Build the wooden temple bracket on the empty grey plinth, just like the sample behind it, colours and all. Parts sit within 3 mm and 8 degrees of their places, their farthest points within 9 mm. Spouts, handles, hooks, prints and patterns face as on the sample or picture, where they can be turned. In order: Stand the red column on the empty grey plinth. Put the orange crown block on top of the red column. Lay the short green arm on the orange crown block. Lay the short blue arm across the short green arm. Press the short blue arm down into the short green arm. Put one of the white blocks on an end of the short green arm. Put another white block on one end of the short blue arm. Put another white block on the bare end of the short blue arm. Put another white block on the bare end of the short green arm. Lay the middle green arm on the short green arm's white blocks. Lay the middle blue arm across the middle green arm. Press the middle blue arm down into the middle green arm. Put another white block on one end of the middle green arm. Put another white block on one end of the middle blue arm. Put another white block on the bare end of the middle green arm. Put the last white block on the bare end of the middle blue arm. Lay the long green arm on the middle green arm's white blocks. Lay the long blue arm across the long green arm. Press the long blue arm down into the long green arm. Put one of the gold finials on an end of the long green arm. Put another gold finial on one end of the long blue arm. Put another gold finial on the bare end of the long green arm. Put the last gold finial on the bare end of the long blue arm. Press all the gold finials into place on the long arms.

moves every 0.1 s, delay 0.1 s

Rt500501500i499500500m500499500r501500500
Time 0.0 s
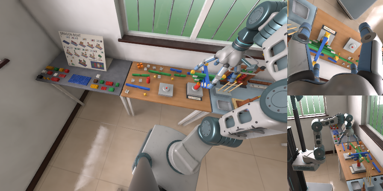C561 R595599340500600500412500547160t500407658i593500658m500593658r407500658e581543270 E528561

R496500502t500512500i488500500m500488500r512500500
R490500505e506501503
R487500507t500511499i489500499m500489499r511500499e507501505
R489500506t500510499i490500499m500490499r510500499e503501505
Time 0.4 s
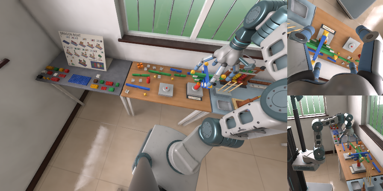C561 R591599342500600500412500547143t500419658i582500658m500582658r418500658e583543272 E528561

R491501505t500511500i489500500m500489500r511500500e500500503
Rt500513500i488500500m500488500r512500500
Rt500513500i488500500m500488500r512500500
Rt500512500i488500500m500488500r512500500
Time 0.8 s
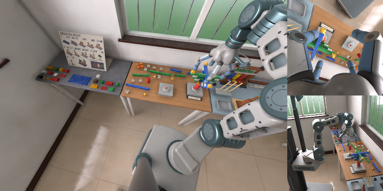C561 R589599343500600500412500547116t500434657i569500658m500569658r431500658e583543272 E528561

Rt500512500i488500500m500488500r512500500
Rt500512500i488500500m500488500r512500500
R500499500t500512500i488500500m500488500r512500500
R500494500t500512500i488500500m500488500r512500500e500494501
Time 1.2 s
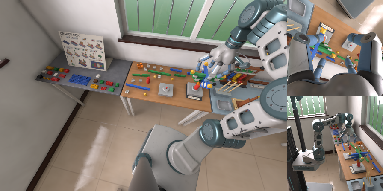C561 R589599343500600500412500547087t500449657i555500658m500555658r445500658e583543272 E528561

R500485500t500512500i488500500m500488500r512500500e500485500
R500477500t500512500i488500500m500488500r512500500e500479500
R500474500t500505500i488500500m500488500r512500500e499478501
R500475500t500505500i494500500m500494500r506500500e499478501
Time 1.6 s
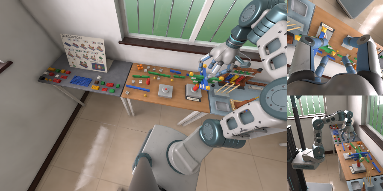C561 R589598344500600500412500547059t500462657i541500658m500541658r459500658e582543273 E528561

R500479500t500503500i494500500m500494500r506500500e500478500
R500486499t500503499i496500499m500496499r504500499e502480499
Rt500501500i497500500m500497500r503500500e501490500
Rt500503499i495500498m500495498r505500498
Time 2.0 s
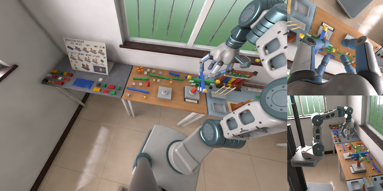C561 R589599343500600500412500547051t500465657i535500657m500535657r465500657e583543272 E528561

Rt500500501i499500500m500499500r501500500
hold
hold
B500500502
B500500510
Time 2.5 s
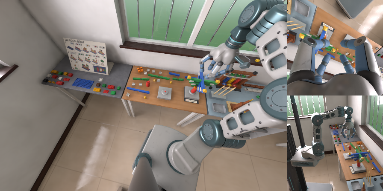C561 R589599343500600500412500547050t500465658i534500657m500534657r466500657e583543272 E528561

B500500524
B500500540
R498500501 B500500552
B500500561
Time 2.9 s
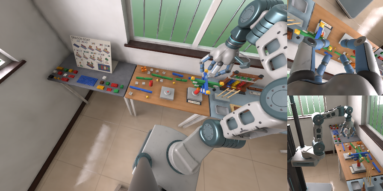C561 R589599343500600500412500547050t500465658i534500657m500534657r466500657e581543273 E528561

B500500567
B500500571
B500500573
B500500572
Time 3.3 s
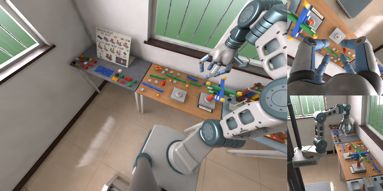C561 R589599344500600500412500547050t500465658i534500657m500534657r466500657e581543274 E528561

B500500568
B500500560
B500500550
B500500538
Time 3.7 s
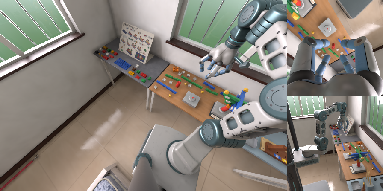C561 R589599344500600500412500547050t500465658i534500657m500534657r466500657e582543273 E528561

B500500526
R501500500 B500500512
R502500499 B505500509
B515500521
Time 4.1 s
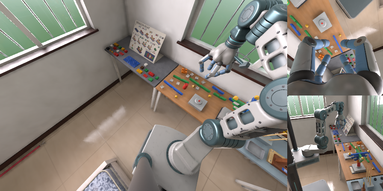C561 R589599344500600500412500547050t500465658i534500657m500534657r466500657e583543273 E528561

R500501502 B526501540
B535502555
B540502562
B541502562
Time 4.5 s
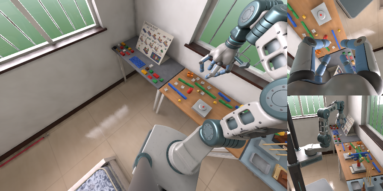C561 R589599344500600500412500547050t500465658i534500657m500534657r466500657e583543275 E528561

B538502557
B531502546
R499499499 B520501530
R500499498 B508500511
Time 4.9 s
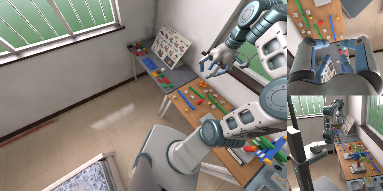C561 R589599343500600499412500547050t500465658i534500657m500534657r466500657e582543273 E528561

R501499497
hold
hold
hold
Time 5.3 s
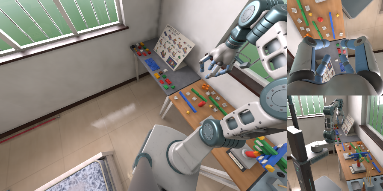C561 R589599343500600500412500547050t500465658i534500657m500534657r466500657e583543272 E528561

hold
E498500
E484500
E457500
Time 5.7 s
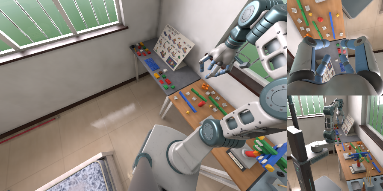C561 R587599345500600500411500546050t500465658i534500657m500534657r466500657e582543274 E527561

E424500
E393500
E370500
E357500
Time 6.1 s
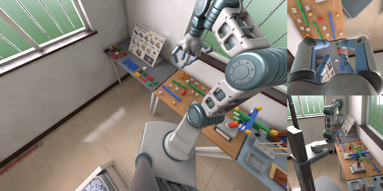C561 R537599371500600500400500507050t500465658i534500657m500534657r466500657e560543304 E504561

E358500
E371500
E396500
E429500
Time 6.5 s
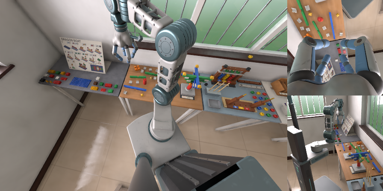C561 R456599371500600500412500452050t500465658i534500657m500534657r466500657e512543326 E471561

hold
hold
hold
hold
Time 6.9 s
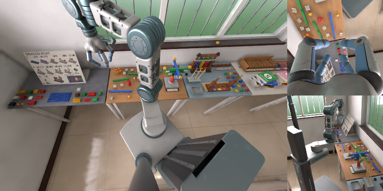C561 R438599364500600500419500441050t500465658i534500657m500534657r466500657e500543327 E464561

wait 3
R503500503
R506502507
R511513512500503500500
R515526517500506500500
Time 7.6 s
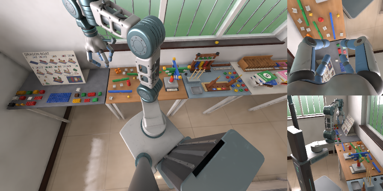C561 R440600366500600500419500441050t500465658i534500657m500534657r466500657e501543328 E464561

R518536520500510500500
R519542522500513500500
R519546522501515500500
R518547521501516500500
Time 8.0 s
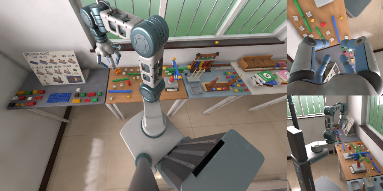C561 R447616374500600499411500454050t500465658i534500657m500534657r466500657e503543330 E464561

R517548520501517500500
R517548519500517500500
R516549518500516500500
R515549517501516501500
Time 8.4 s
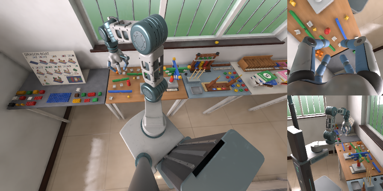C561 R455637383501600499403500477050t500465658i534500657m500534657r466500657e501545337 E464561

R514550516501515500500
R512550514501513500500
R509546511501509500500
R506539508501505500500
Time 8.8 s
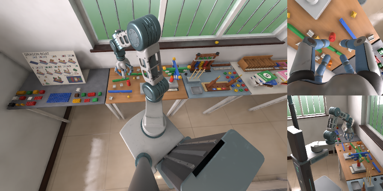C561 R460658389501600499400501497050t500465658i534500657m500534657r466500657e496549346 E464561

R504529504
R501521502
R500514501
R500509500
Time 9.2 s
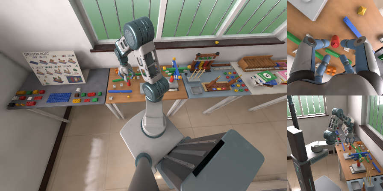C561 R461670391501600500400501500050t500465658i534500657m500534657r466500657e492553352 E464561

hold
hold
R500500500
hold
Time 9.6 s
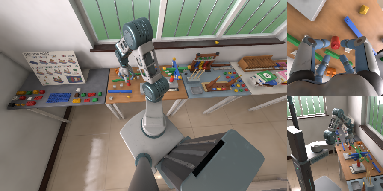C561 R462671391501600500400501500050t500465658i534500657m500534657r466500657e492553352 E464561

R500501500
R500506499500501501500
R501513499
R501517500
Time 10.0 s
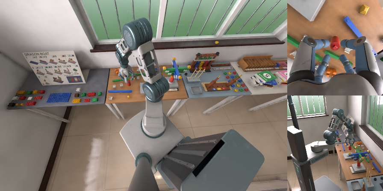C561 R462674390500600500400500501050t500465658i534500657m500534657r466500657e491554353 E464561

R500518500
R500517500
R500515500
R500511500
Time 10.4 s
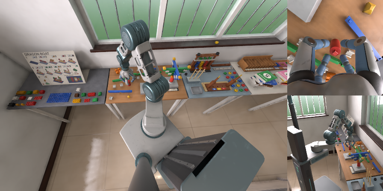C561 R462681390500600500400500501050t500465658i534500657m500534657r466500657e488558357 E464561

R500508500
R500504500
hold
hold
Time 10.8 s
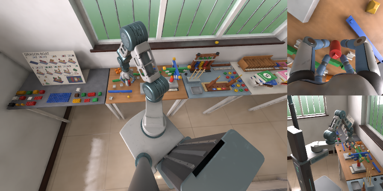C561 R462684390500600500400500501050t500465658i534500657m500534657r466500657e487559358 E464561

Rt500507499i495500500m500495500r505500500
Rt500503499i497500499m500497499r503500499
Rt500510496i486500495m500486495r514500495
Rt500504500i496500500m500496500r504500500
hold
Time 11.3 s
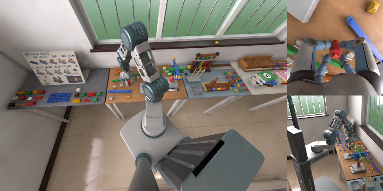C561 R462683390500600500400500501033t500474656i526500655m500526655r474500655e487559358 E464561

Rt500497502i503500502m500503502r497500502
Rt500508497i487500495m500487495r513500495
Rt500517492i473500487m500473487r527500487
Rt500499501i503500501m500503501r497500501
